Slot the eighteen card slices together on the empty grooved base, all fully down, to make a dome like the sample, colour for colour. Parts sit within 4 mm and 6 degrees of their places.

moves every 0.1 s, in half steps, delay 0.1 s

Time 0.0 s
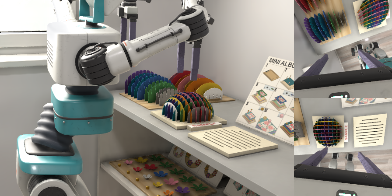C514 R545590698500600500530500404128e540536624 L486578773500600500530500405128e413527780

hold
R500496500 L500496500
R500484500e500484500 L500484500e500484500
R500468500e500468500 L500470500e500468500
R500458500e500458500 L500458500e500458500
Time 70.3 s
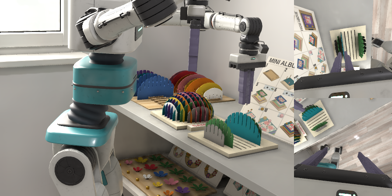C514 R540563601500600500490500400128e510516535 L594604668500600499415500447019e558540735

L473446547501486501500e486468546
L461472572501480501500
L452490589500476500500
L446502594500472500500
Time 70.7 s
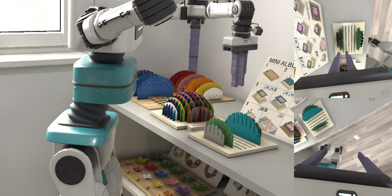C514 R540563601500600500490500400128e510516535 L587593681501600500422501437020e554534745

L446504594500472503500
L446504594500472503500
L446506594500472503500
L446508594500472503500e425502575
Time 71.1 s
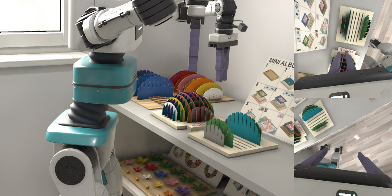C514 R540563601500600500490500400128e510516535 L575594702501600499438500422020e542535766

L446510594501472501500e417498572
L447510593501472501500
L447510593500472503500
L447512596500472503500
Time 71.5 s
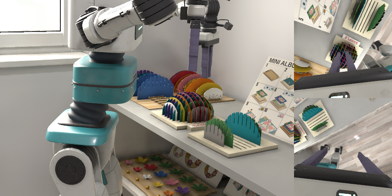C514 R540563601500600500490500400128e510516535 L564596723501600500456500410020e523536783

L449512595501472501500
L447514593501472501500
L447514593501472501500
L447512593501472501500
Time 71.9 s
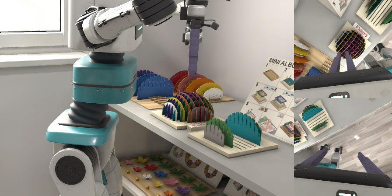C514 R540563601500600500490500400128e510516535 L552599744501600499476500403020e499538793

L447512593501472501500
L447514593501472501500e398504497
L449514595501472501500e404506491
L449512595501472501500e411504484
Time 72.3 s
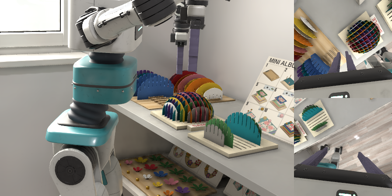C514 R540563601500600500490500400128e510516535 L540602765500600500498500400020e474539795

L447512593501472501500e421502480
L447514593501472501500e429502479
L447512593501472499500e436500478
L447512593501472499500e447500478
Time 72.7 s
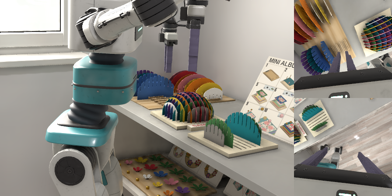C514 R540563601500600500490500400128e510516535 L529604786500600500520499402020e455539791

L447512593501472501500e460500483
L449512595501472501500e471500486
L450514593501474501500e476500489
L449514592501480501500e485504490
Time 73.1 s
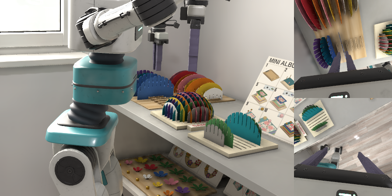C514 R540563601500600500490500400128e510516535 L517607807500600499540499409020e446540786

L452512586503486500500
L462508568503492500500
L474506546
L488502522
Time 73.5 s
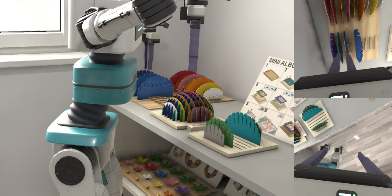C514 R540563601500600500490500400128e510516535 L508609824500600500549500413020e443540785

hold
L500500500
hold
L500504500
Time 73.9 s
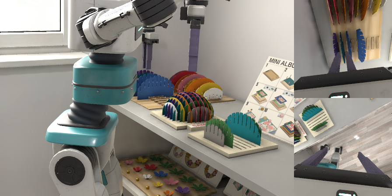C514 R540563601500600500490500400128e510516535 L507610826500600500549500413020e443540785

L500522500
L500540500
L501538501
L500528500
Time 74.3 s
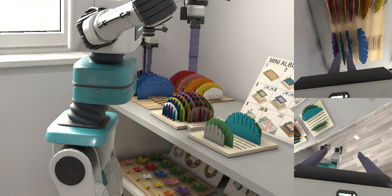C514 R540563601500600500490500400128e510516535 L507616826500600500549501413020e444540785

L500516500
hold
hold
hold
L501498499499500499480
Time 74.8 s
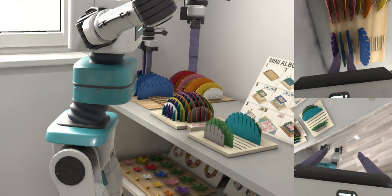C514 R540563601500600500490500400128e510516535 L507618826500600501549501413020e444541785

hold
L500500500
hold
hold
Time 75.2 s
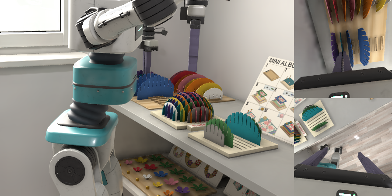C514 R540563601500600500490500400128e510516535 L507618826501600500549500413002e444541785

hold
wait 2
L500470500
L500438500e494490497
L497414500e497488500
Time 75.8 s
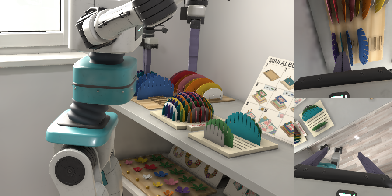C514 R540563601500600500490500400128e510516535 L507614826501600500549500413001e444541785

L499400501e503486503
L500396500
L500396497e508464503
L500400492500502503500e507440499
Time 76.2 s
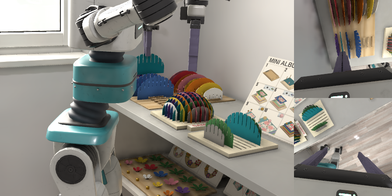C514 R540563601500600500490500400128e510515535 L507591826501600500549500413001e444537785

L509408480500506503500e507422493
L521430453500514500500e500436489
L532456426500520500500e496464490
L538480409500524500500e500468492
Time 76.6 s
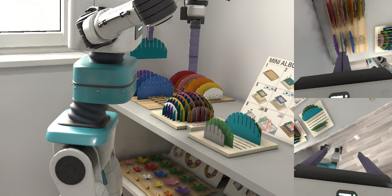C514 R540563601500600500490500400128e510516535 L510574818500600501542501409001e445523784

L541494404497526500500e504476496
L543500400497528500500
L543502400499528499500
L543502400499528499500
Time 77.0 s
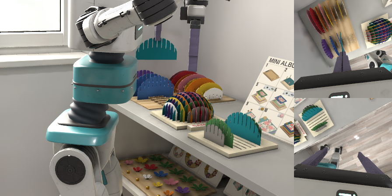C514 R540563601500600500490500400128e510516535 L519572796500600501522501403001e445519783

L543500400497528500500
L543500400497528500500
L543502400497528500500
L543502400497528500500e581528534
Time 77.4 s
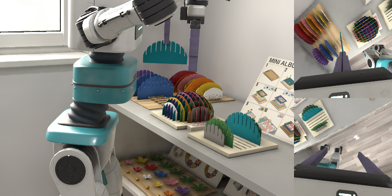C514 R540563601500600500490500400128e510516535 L528572774500600501501501400001e454519787

L543502400497528500500e602544536
L543500400499528499500e622550528
L540500405500526500500
L529500432499518501500
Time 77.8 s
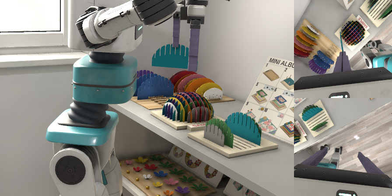C514 R540563601500600500490500400128e510516535 L537572752500600501480501402001e476527794

L517500460497510500500
L511500473497508500500
L511500473497508500500e540520493
Re500500500 L512502472497508500500e534506493
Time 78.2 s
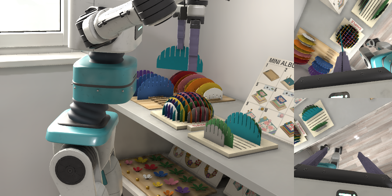C514 R540563601500600500490500400128e510516535 L541572743500600500471500404001e495537794

Re500502500 L511500473500508500500e531494493
L511498473501508499500e533496491
L517500457500512500500e556504481
Re499500499 L531504427499520501500e592504466
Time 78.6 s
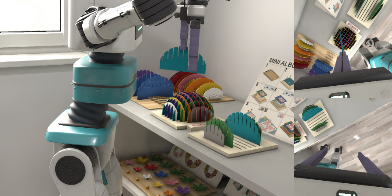C514 R540563601500600500490500400128e510516535 L543572736500600500465500406001e503538792

Re500502500 L541508407500526500500e605494454
L543510400499528499500e595480447
L539514401499528499500e581468446
L540518402499528499500e574462439
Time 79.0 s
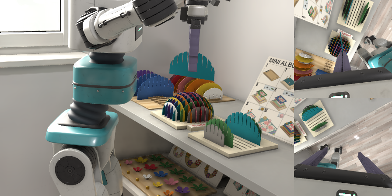C514 R540563601500600500490500400128e510516535 L552574716500600500447500415001e525536782

L541520404499528499500e567462434
L541524404499528499500e565476429
L541526404497528500500e562492426
L541528404497528500500
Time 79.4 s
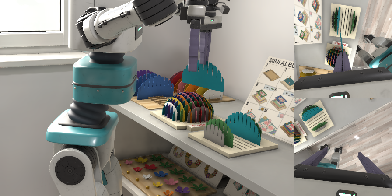C514 R540563601500600500490500400128e510516535 L561579694500600501430501428001e541529767

L541528404496526498500
L540528402497524497500
L540530405499522499500
L540530408497516500500
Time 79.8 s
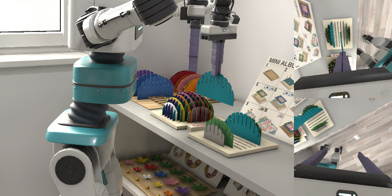C514 R540563601500600500490500400128e510516535 L569585673500600501418500443001e553530748

L535524420496508498500
L525518441497504497500
L514512465
L506506486
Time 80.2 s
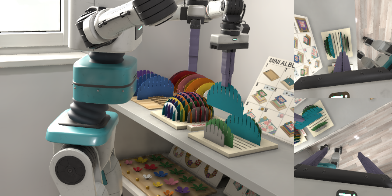C514 R540563601500600500490500400128e510516535 L575590658500600500414500449001e558532731

L503500497
hold
hold
L502520496503500503500
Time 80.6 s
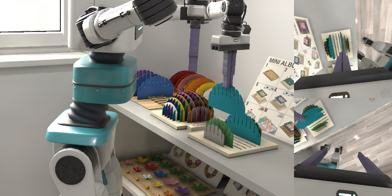C514 R540563601500600500490500400128e510516535 L576590657501600500414500448001e558533730

L504540493507500504500e503512480
L504552496507500504500e503514480
L501556499506500503500
L499560501
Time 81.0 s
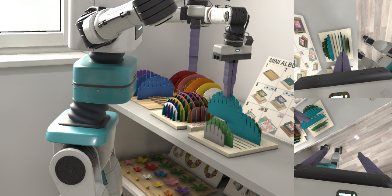C514 R540563601500600500490500400128e510516535 L577600656497600504414500448001e559535726

L500558500
L501546501
L500532500500500500500
L500518500
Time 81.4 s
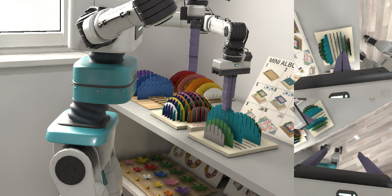C514 R540563601500600500490500400128e510516535 L577611656497600505414500448001e559541725

L500506500
hold
hold
L500504500
L499510501
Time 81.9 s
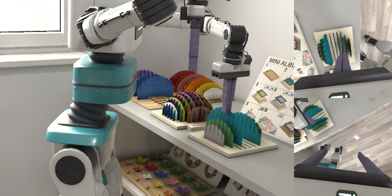C514 R540563601500600500490500400128e510516535 L577612656497600505414500448001e559543725

L499510501
L500508500
L503506497
L504506496
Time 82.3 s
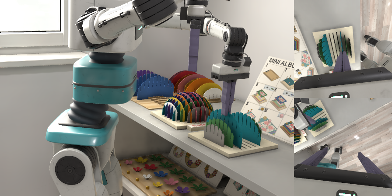C514 R540563601500600500490500400128e510516535 L576614656497600505414500448001e559544726

L501508499499500499500
L499510501497500497500
L497510503494500497500
L497510503494500497500
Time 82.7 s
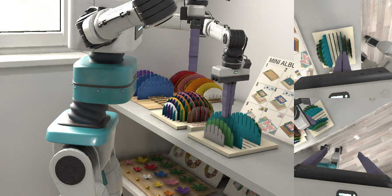C514 R540563601500600500490500400128e510516535 L577616656498600504414500448001e559545726

L497512503494500497500
L497510503
L500506503
L499502501
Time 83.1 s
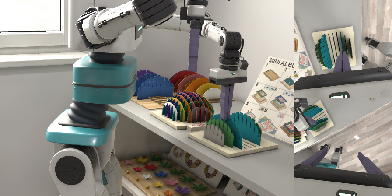C514 R540563601500600500490500400128e510516535 L576619657500600500414500448001e558546730

hold
hold
L500500500500500500511
hold
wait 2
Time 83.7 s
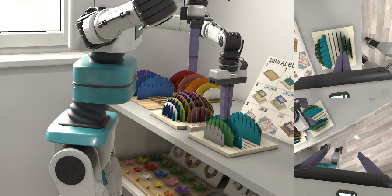C514 R540563601500600500490500400128e510516535 L576619657500600500414500448001e558547730

hold
hold
hold
hold
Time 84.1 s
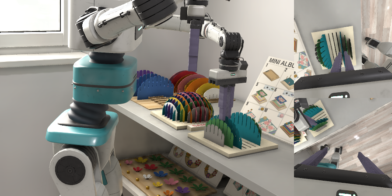C514 R540563601500600500490500400128e510516535 L576619657500600500414500448012e558547730

L500472500
L500440500500500500509
L500418500500498500500e503452503
L498410504500494500500
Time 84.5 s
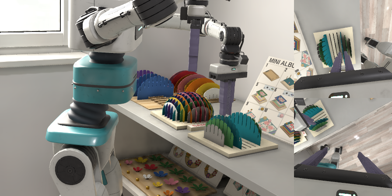C514 R540563601500600500490500400128e510516535 L576612657500600500414500448012e558544730

L492418521500490500500
L483440543500486500500
L472468567499480501500
L466488587500474503500
